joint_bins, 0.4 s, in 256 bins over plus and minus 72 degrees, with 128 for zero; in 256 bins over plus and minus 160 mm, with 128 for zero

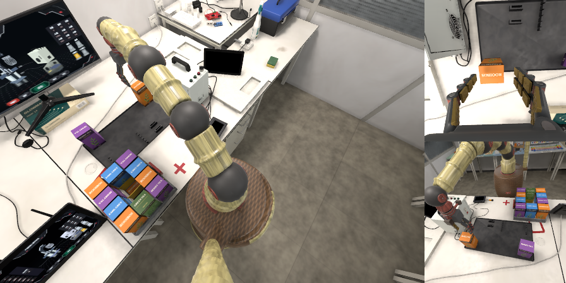R joints 20 56 11 39 0 74 -14, 803 -282 235, 0 1 -100, 10 99 1, 91. Torso joints 234. Base. Camera 15 134 955, 23 -38 -90, -85 -53 0

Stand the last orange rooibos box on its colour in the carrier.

129 139 124 119 128 131 127 176 128 128 128 128
